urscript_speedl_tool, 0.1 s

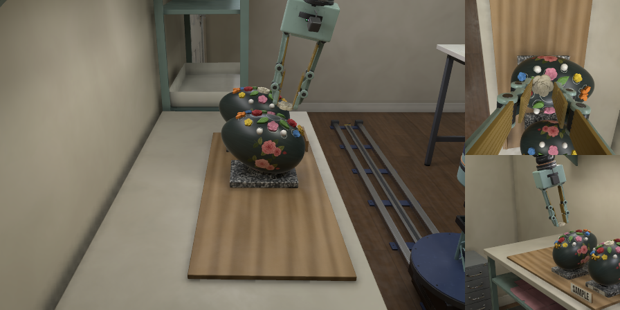R 139 319 1024, -20 98 9, -97 -21 14, 39. Base. Camera 1446, 0 43 90, 100 1 0

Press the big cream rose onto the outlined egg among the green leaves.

speedl(in_tool([-0.084, 0.036, 0.080, -0.02, -0.01, 0.03]), a=5)
rq_move(207)
set_base([0.000, 0.000, 0.00])
